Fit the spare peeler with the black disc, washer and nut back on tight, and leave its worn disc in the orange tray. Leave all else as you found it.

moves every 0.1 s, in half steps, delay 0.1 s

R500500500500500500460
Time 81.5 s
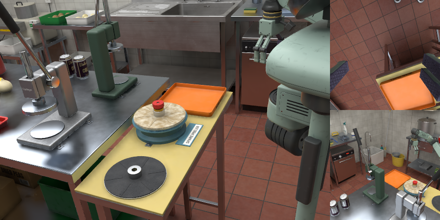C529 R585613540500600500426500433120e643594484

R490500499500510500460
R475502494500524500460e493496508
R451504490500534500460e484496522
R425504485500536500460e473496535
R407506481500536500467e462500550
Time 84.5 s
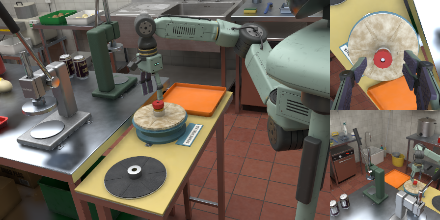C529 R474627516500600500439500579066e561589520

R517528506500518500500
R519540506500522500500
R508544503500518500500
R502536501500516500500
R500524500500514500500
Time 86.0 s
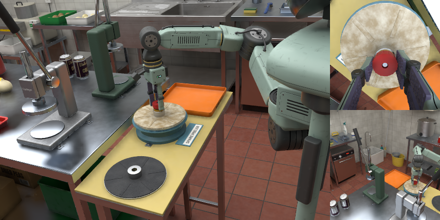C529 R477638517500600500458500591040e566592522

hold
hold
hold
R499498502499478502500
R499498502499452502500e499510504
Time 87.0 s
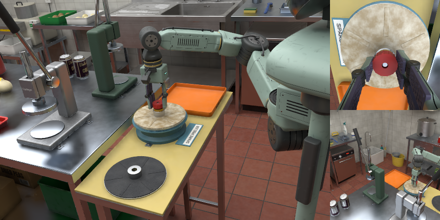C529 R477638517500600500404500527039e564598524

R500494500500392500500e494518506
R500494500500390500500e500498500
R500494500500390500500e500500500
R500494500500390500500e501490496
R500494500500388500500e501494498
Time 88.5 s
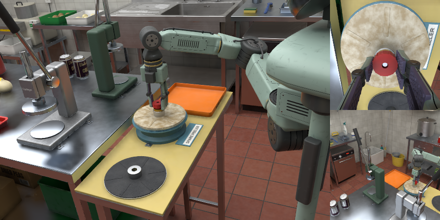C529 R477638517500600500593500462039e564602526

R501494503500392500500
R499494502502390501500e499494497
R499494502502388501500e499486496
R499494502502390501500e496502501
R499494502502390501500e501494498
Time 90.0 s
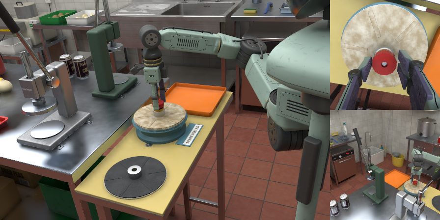C529 R477637517500600500521500598048e563602526

R500502500500546500500
R500500500500586500500e509476492
R500500500500604500500
R501500498500606500500e510468489
R500500500499604502500
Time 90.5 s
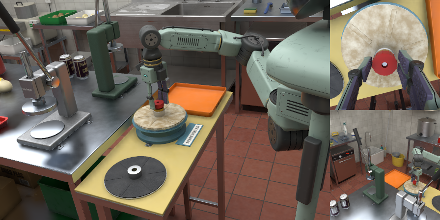C529 R477637517500600500575500566048e564599524

R502500501500608500500e511468487
R500500500500610500500e504488495
R498500499500608500500
R500500500500606500500e500500500
R502500501500606500500
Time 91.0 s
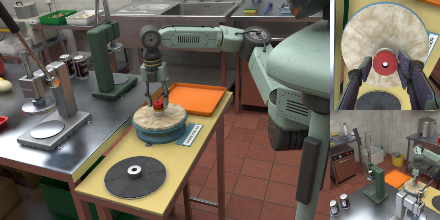C529 R477638517500600500596500471048e565593522

R500500500500606500500e503496499
R500500500500604500500e499504502
R500500500500608500500
R500502500500606500500e499506502
R500500500500606500500
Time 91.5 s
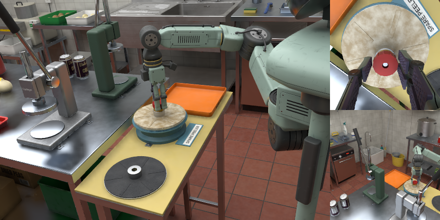C529 R477638517500600500527500404048e566592522

R500500500500606500500e499504502
R500500500500606500500
R498500499500606500500e500500500
R500500500500608500500e500500500
R500500500500606500500e499504502
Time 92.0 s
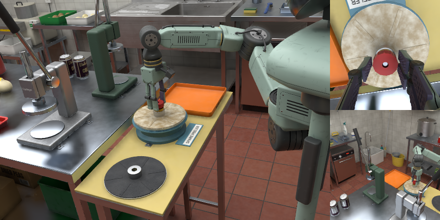C529 R477638517500600500432500427048e566593522

R500500500500606500500e501504503
R500500500500606500500
R500502500500604500500e502502501
R500500500500600500500
R500500500500564500500
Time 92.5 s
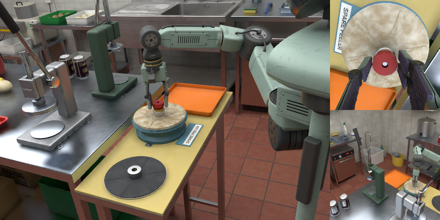C529 R477638517500600500401500517048e566593522

hold
hold
R500502500500500500481
hold
R500500500
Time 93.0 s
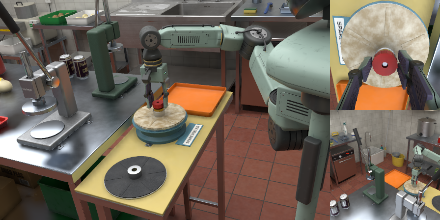C529 R477638517500600500407500536045e566592522

hold
hold
hold
hold
hold
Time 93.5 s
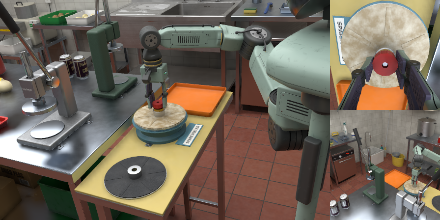C529 R477638517500600500406500535040e566592522

R500500500499492502500
R500498500499452502500
R500498500500412500500e494526511
R500496500500394500500
R500496500500392500500e492532512
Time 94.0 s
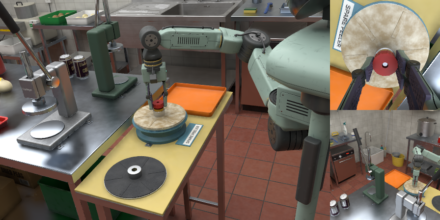C529 R477638517500600500400500501039e565595523

R500494500500388500500
R500494500500388500500e491524508
R500494500500390500500e497504501
R500494500500388500500e501494498
R500492500500390500500
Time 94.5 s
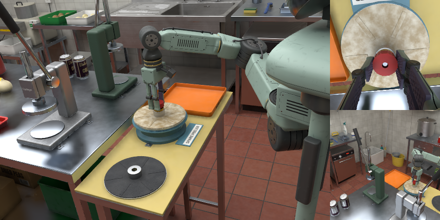C529 R477638517500600500458500409039e563602526

R502492501500390500500e501496498
R502492501500390500500e501488496
R502492501500388500500e503488497
R502492501500390500500e499492497
R502492501500388500500e496504501
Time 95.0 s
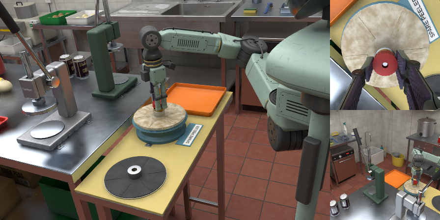C529 R477638517500600500557500418039e563602525

R501492503500390500500e501494498
R501492503500388500500e498496499
R501492503500388500500e496502501
R501492503500390500500e499494497
R501492503500390500500e496498499
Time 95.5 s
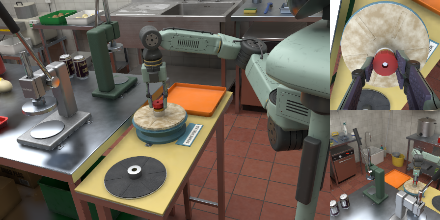C529 R477638517500600500600500508039e563602526

R499492502500388500500e498498499
R499492502502392501500e499492497
R499492502502390501500e496504501
R499492502500390500500e494518504
R499492502500396500500e495508503
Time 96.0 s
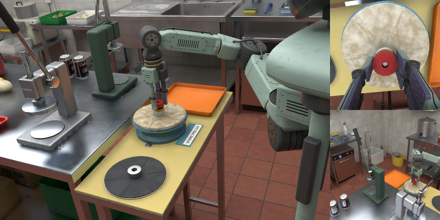C529 R477638517500600500543500590039e563603526

R499494502502436501500e498496499
hold
hold
hold
R499494502500500500510
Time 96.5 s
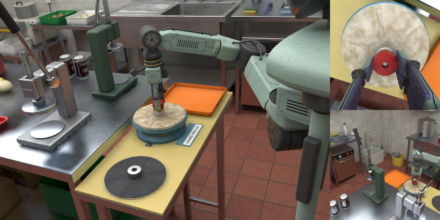C529 R477638517500600500505500600039e562604526

R499494502500500500509
hold
R500496500502502501500
R500500500502526501500
R500502500500570500500e508482494
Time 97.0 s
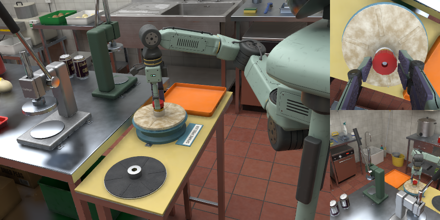C529 R477637517500600500508500600048e562604526

R500500500500600500500
R500500500500608500500e510470491
R500500500500610500500
R500502500500610500500e513466487
R500502500500610500500
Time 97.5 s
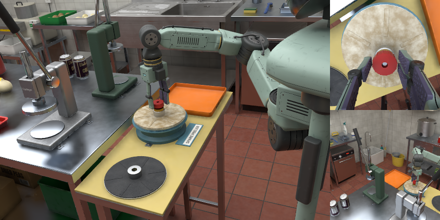C529 R477637517500600500586500552048e564598524

R500500500500608500500
R500500500500610500500e503492497
R500500500500612500500e502500501
R500500500500612500500e501506503
R500500500500610500500
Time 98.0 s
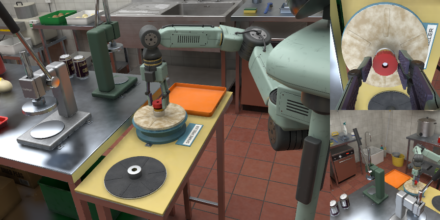C529 R477637517500600500588500452048e565593522

R500500500500608500500e500500500
R500500500500610500500
R500502500500608500500e499506502
R500500500500608500500
R500500500500608500500e500500500
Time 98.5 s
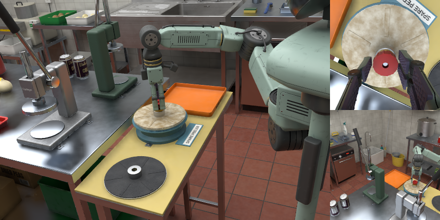C529 R477638517500600500503500400048e566593522

R500500500500608500500
R500502500500610500500e499506504
R500500500500610500500
R500500500500612500500e500500500
R500500500500610500500e500502500
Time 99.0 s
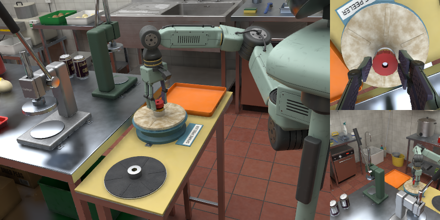C529 R477638517500600500422500438048e566593522

R500502500500610500500e500502500
R500500500500610500500e499504502
R500500500500584500500
R500500500500540500500
hold
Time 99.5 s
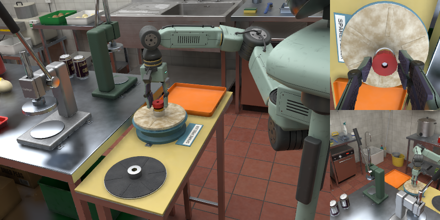C529 R477638517500600500406500533048e566593522

hold
R500500500500500500481
hold
hold
hold
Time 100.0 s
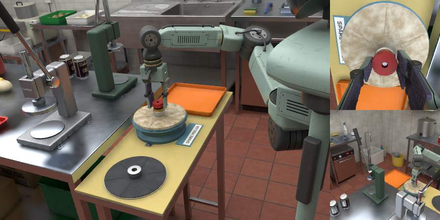C529 R477638517500600500406500535041e566592522

hold
hold
hold
hold
R500500500500474500500
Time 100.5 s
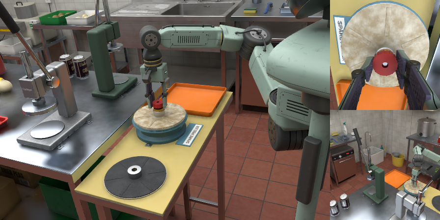C529 R477638517500600500406500535040e566592522

R500498500500430500500
R500498500500400500500e494528511
R500498500500390500500
R500496500500390500500e492528510
R500496500500390500500
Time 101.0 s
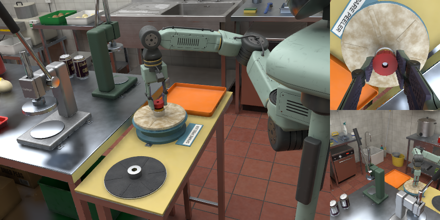C529 R477638517500600500408500461040e564599524

R501494498500388500500e494514504
R500494500500388500500e501494498
R502494501500388500500
R502494501500388500500e501496498
R502494501500392500500e501490496
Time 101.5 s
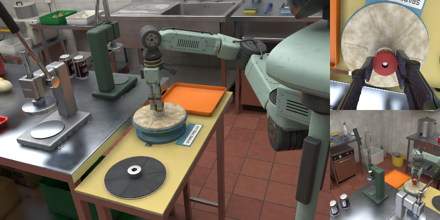C529 R477638517500600500489500401040e563603526

R502494501500390500500e501494498
R502494501500392500500e501492498
R502494501500390500500e497502501
R501494503501390498500e498498499
R501494503500390500500e499494497
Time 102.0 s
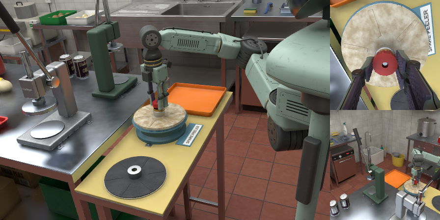C529 R477638517500600500580500440039e563602526

R501494503500390500500e496502501
R501494503500388500500e499494497
R501494503502390501500e498498499
R501494503502388501500e498500499
R499494502502390501500e501492498
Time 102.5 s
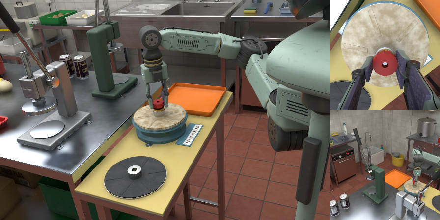C529 R477637517500600499592500540039e563602526

R499494502502392501500e498500499
R499494504502390501500e495512503
R499494504502390501500e500500500
R499494502501416503500e503492499
R499494502501460503500
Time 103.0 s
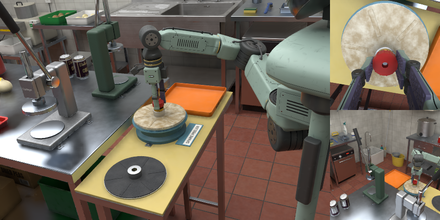C529 R477637517501600500514500599039e563603526

hold
hold
R497494501500500500510
R497494501500500500508
R497494501501502503500
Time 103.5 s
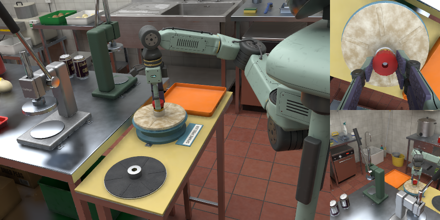C529 R477637517501600500504500600041e562603526

hold
R499494496499508502500
R499494496497544501500e504484495
R500500500498582499500
R501502503500600500500e510472491
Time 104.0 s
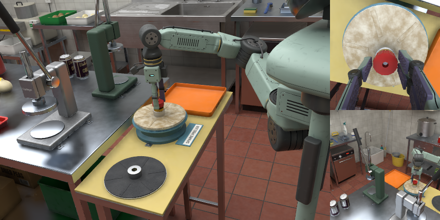C529 R477637517500600500527500596048e563601525

R500500500500602500500
R500500500500602500500e508468488
R500502500500600500500
R500500500500602500500
R500500500500602500500e503494497
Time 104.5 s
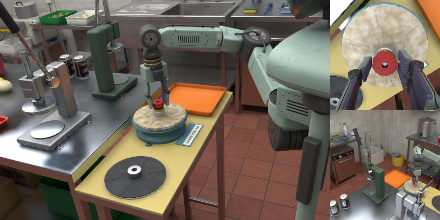C529 R477637517500600500594500534048e565594523

R500500500500602500500
R500500500500602500500e501506503
R500500500500602500500
R500502500500602500500e499506504
R500500500500600500500
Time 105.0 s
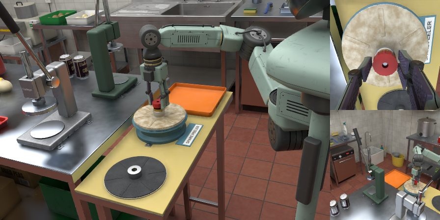C529 R477637517500600500586500449048e565593522

R500500500500600500500e500500500
R500500500500602500500e500502500
R500500500500602500500
R500500500500600500500e499502502
R500500500500602500500
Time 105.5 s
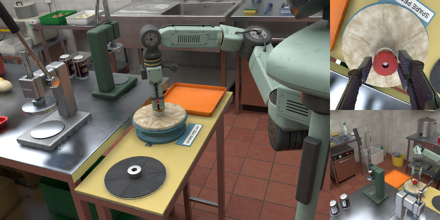C529 R477637517500600500508500400048e566592522

R500502500500602500500e499506502
R500500500500600500500
R500500500500600500500e500502500
R500500500500602500500e499502502
R500500500500602500500
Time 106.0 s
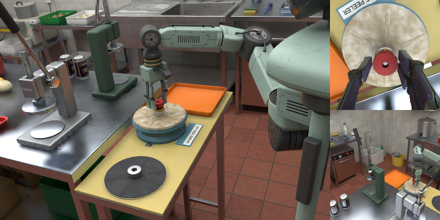C529 R477637517500600500417500444048e566593522

R500500500500602500500e500500500
R500500500500600500500
R500502500500594500500e499510504
R500500500500558500500
R500500500
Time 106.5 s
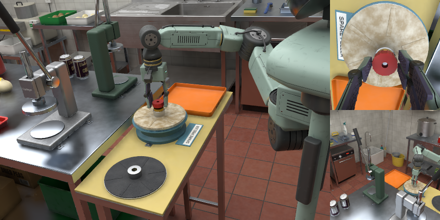C529 R477637517500600500405500531048e565593522

hold
R500500500500500500481
R500500500
hold
hold
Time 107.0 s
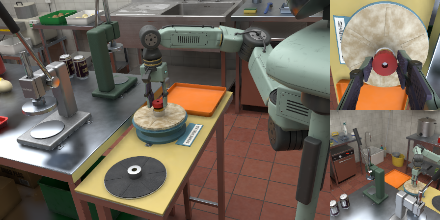C529 R477637517500600500406500535041e565594522

hold
hold
hold
hold
R500500500499492502500
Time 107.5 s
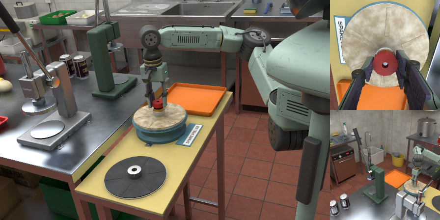C529 R477637517501600500406500535039e565594522

R500498500499454502500
R498498499500412500500
R498498499500394500500
R500496500499392502500e492528510
R500496500499390502500e496516505
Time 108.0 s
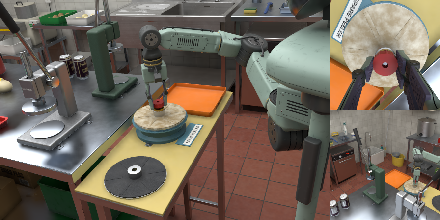C529 R477637517500600500404500471039e564600525

R500494500500390500500e500500500
R500494500500390500500e498500499
R500494500500390500500e498498499
R500494500500390500500e501494498
R500494500500390500500e497504501
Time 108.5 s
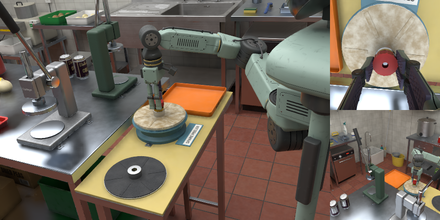C529 R477637517500600500478500402039e563602525

R502494501500390500500e501494498
R502494501500390500500e503494499
R502494501500388500500e496502501
R502494501500388500500e498498499
R502494501500390500500e498500499
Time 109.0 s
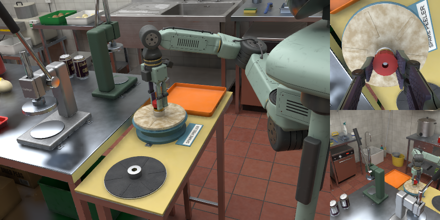C529 R477637517500600500574500433039e563602526

R501494503500392500500e499492497
R501494503501388498500e499494497
R501494503500390500500e496500501
R501494503500390500500e499492497
R501494503502390501500e496498499
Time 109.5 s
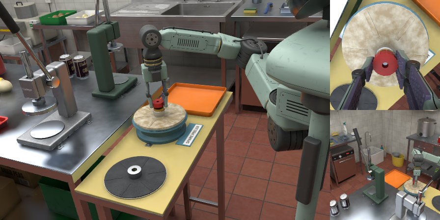C529 R477637517500600500598500519039e563602526

R501494503502390501500e498498499
R499494502500390500500e499492497
R499494502502388501500
R499494502502398501500e492516504
R499494502502436501500
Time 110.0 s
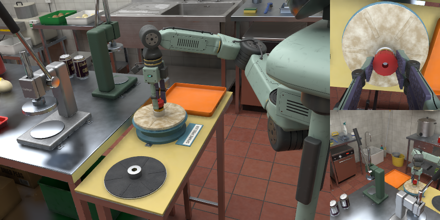C529 R477637517500600500533500594039e563603526

R499494502502478501500
hold
hold
R499494502502500501510
R499494502502500501509
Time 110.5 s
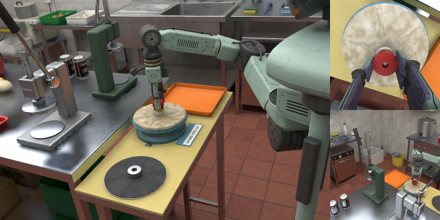C529 R477637517500600500504500600039e562604526

hold
R498494499500502500500
R501496498500510500500
R500502500500546500500
R502502501500586500500e508480494
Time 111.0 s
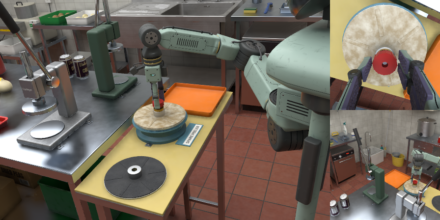C529 R477636517500600500512500599048e562604526

R500500500500606500500e511470491
R500500500500610500500e512466489
R500500500499608502500
R500500500499608502500e510474491
R500500500500610500500e509466486
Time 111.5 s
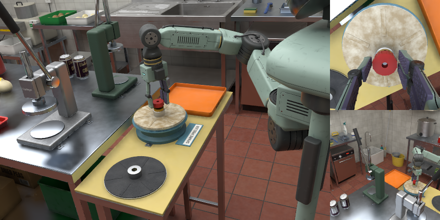C529 R477636517500600500589500545048e564597524

R500500500500610500500e507480492
R500500500500610500500
R500502500500610500500e501496498
R500500500500608500500e499506502
R500500500500608500500
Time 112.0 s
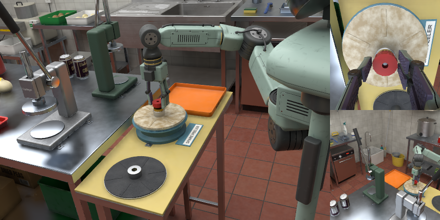C529 R477637517500600500584500446048e566592522

R500500500500608500500e499504502
R500500500500610500500
R500500500500608500500e499504502
R500500500500610500500
R500500500500610500500e499506502
